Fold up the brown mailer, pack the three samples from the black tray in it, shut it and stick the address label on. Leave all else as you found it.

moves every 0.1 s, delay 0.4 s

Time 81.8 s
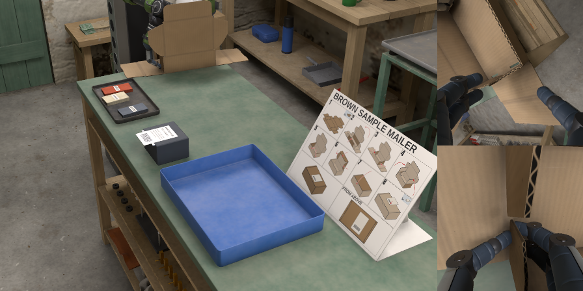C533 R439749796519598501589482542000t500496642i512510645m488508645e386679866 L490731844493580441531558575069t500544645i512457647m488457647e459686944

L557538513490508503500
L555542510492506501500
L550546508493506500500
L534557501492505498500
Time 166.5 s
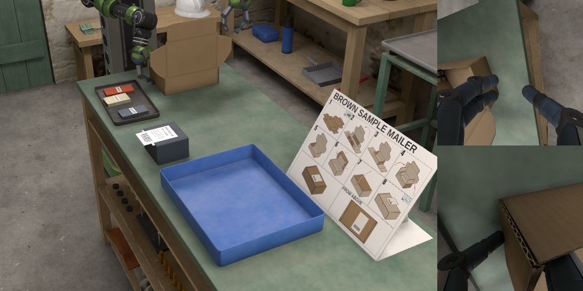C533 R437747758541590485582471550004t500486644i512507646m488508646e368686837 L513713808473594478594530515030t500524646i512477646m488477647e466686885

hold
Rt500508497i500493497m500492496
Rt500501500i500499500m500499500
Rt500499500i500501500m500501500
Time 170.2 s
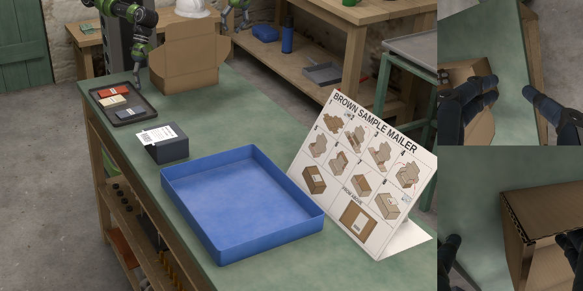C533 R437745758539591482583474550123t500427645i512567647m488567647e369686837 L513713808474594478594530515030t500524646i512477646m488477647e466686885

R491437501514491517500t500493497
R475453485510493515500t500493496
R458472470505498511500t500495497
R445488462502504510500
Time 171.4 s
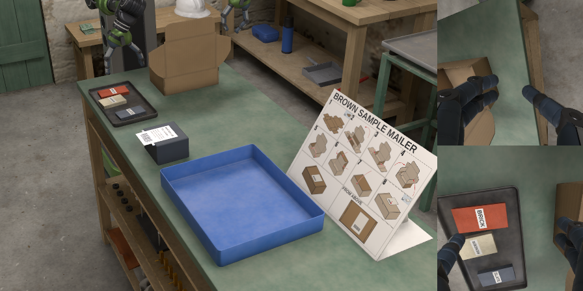C533 R409727743506600502590494543118t500432645i512567647m488567647e376683822 L513713808474594478594530515030t500524646i512477646m488477647e466686886

hold
hold
R492509495500497500500
R485519490500495500500
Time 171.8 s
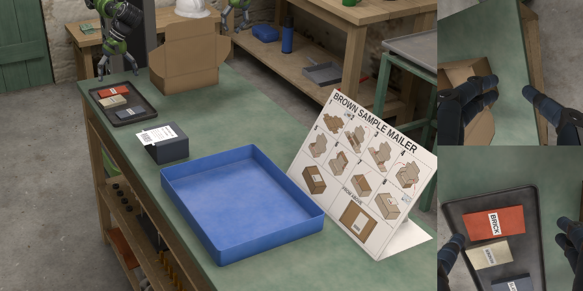C533 R404733741503600501592497540118t500432645i512567647m488567647e375683822 L513713808474594478594530515030t500524646i512477646m488477647e466686886

R483529489500494500500
R486534491500495500500
R492532495
R496526498
R499515500
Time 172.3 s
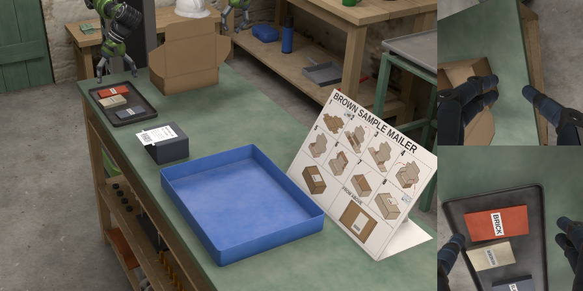C533 R403736739503600501591497542118t500432645i512567647m488567647e375683822 L513713808473594478594530515030t500524646i512477646m488477647e466686886

R499507501
hold
hold
hold
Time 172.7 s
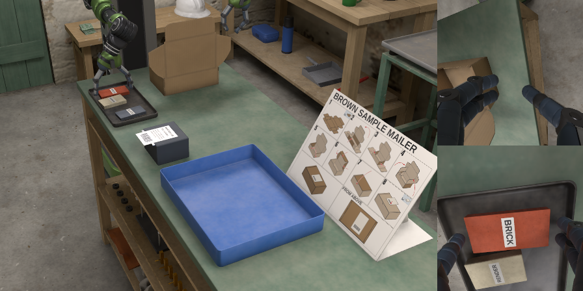C533 R399747737502600502589497546118t500432645i512567647m488567647e374683821 L513713808474594478594530515030t500524646i512477646m488477647e466686886

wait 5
Rt500505500i500495500m500495500
hold
Rt500505500i500495500m500495500
Rt500506500i500495500m500495500
Rt500506500i500495500m500495500
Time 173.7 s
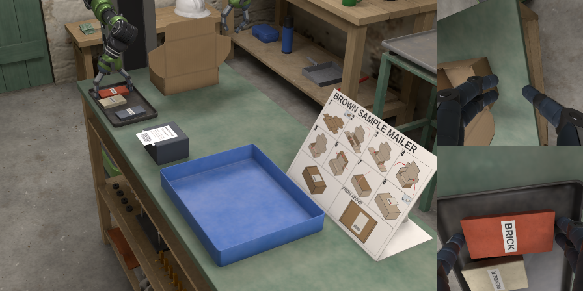C533 R399748737502600501589497546118t500432645i512567647m488567647e374683821 L513713808474594478594530515030t500524646i512477646m488477647e466686886

Rt500501500i500499500m500499500
Rt500510502i500494501m500493501
Rt500519503i500487502m500486502
Rt500527502i500481502m500480502
Ri500481502
Rt500526501i500480502m500479502
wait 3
R500487501
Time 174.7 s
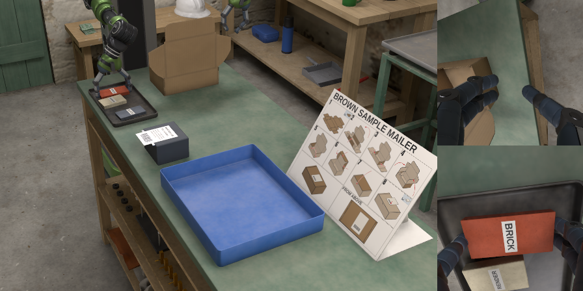C533 R399748737502600501589498546104t500439645i512560647m488560647e374683821 L513713808474594478594530515030t500524646i512477646m488477647e466686886

R502463501
R507441503500499499500
R513429507501497499500
R526437513502494497500
R543454519503491496500
R557472524504488494500
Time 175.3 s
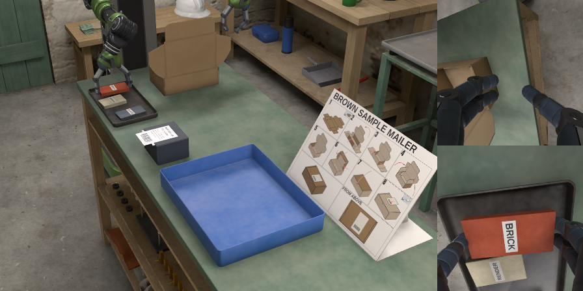C533 R399742737502600501589497546104t500440645i512561647m488561647e374683821 L513713808474594478594530515030t500524646i512477646m488477647e466686886

R566486527505487493500
R569493529505488493500
R570497530505490494500
R570498530
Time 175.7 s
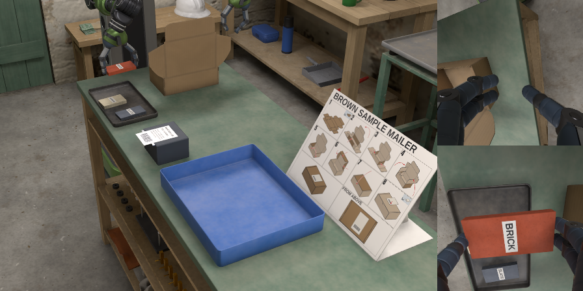C533 R409723741505600503585494552104t500440645i512561647m488561647e376683821 L513713808474594478594530515030t500524646i512477646m488477647e466686886

R570500529502499497500
R570502528501503498500
R570505527500505499500
R560511524500506500500
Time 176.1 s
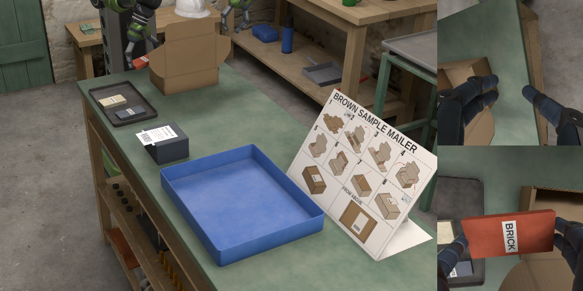C533 R432721751511599510577485562104t500440645i512561647m488561647e382681820 L513713808474594478594530515030t500524646i512477646m488477647e466686886

R544518518
R525519511499503500500
R510513506
hold
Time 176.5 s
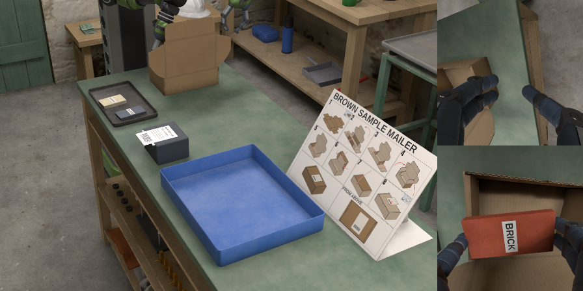C533 R456722760513599510578484560104t500440645i512561647m488561647e393678818 L513713808474594478594530515030t500524646i512477646m488477647e466686886

hold
hold
R499499500
R499501500
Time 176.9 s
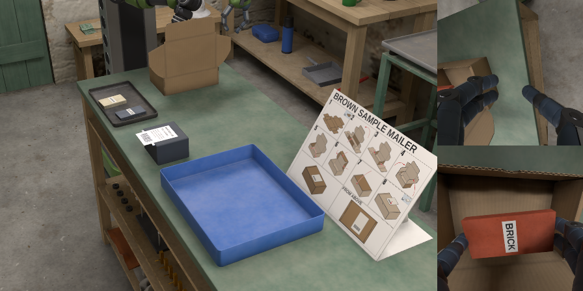C533 R465728764513599509580485558104t500440645i512561647m488561647e400675818 L513713808473594478594530515030t500524646i512477646m488477647e466686886

R499511500499500502500
R499521501497500505500
R499530502496500506500
R499533502495500507500
R500534502495500506500
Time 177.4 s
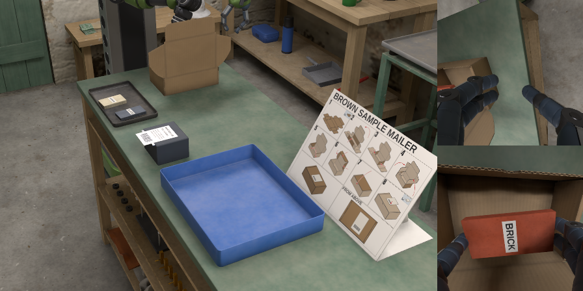C533 R465728764513599509580484558104t500440645i512561647m488561647e400675818 L513713808473594478594530515030t500524646i512477646m488477647e466686886

R500532502496500505500
R499528502
R498521501
R499512500499500500500
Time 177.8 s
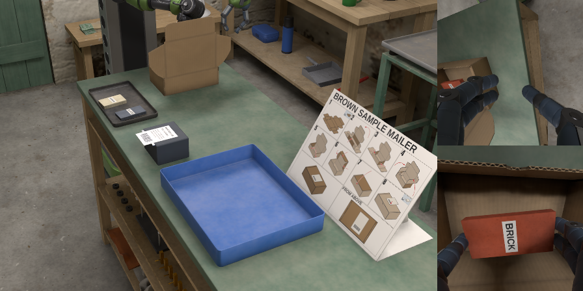C533 R465737764507600506581491558104t500440645i512561647m488561647e402674818 L513713808473594478594530515030t500524646i512477646m488477647e466686886

hold
R499501501
hold
hold
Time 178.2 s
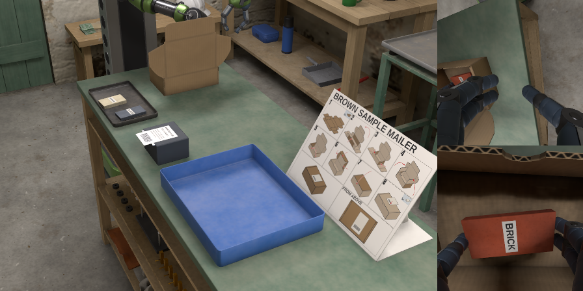C533 R465747764502600502581497558104t500440645i512561647m488561647e406672817 L513713808473594478594530515030t500524646i512477646m488477647e466686886

Rt500512501i500489501m500489501
Rt500501500i500500501m500500501
Rt500499500i500502500m500502500
Rt500498500i500503500m500503500
Rt500496500i500503500m500503500
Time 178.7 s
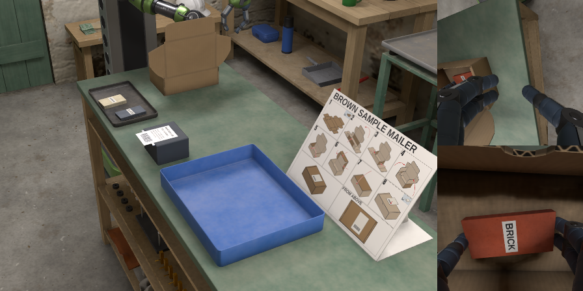C533 R465749764502600501581497558105t500438645i512561647m488561647e406672817 L513713808473594478594530515030t500524646i512477646m488477647e466686886

hold
Ri500501500m500501500
hold
Ri500499500
hold
R498491501500500499500
R498475501500501497500
R497461503500501494500
R496452504501501491500
R495450506502502489500t500500501
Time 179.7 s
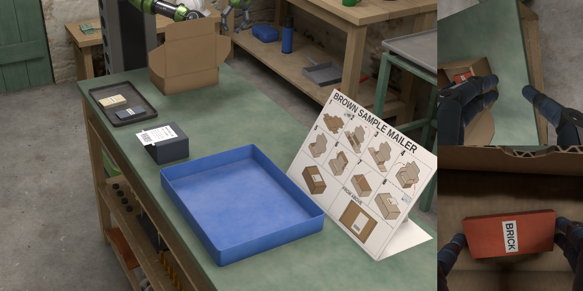C533 R465749764502600502581497558113t500434645i512565647m488565647e406672817 L513713808473594478594530515030t500524646i512477646m488477647e466686886

R495449506502502488500
R482457499501502490500
R459472488
R437485478
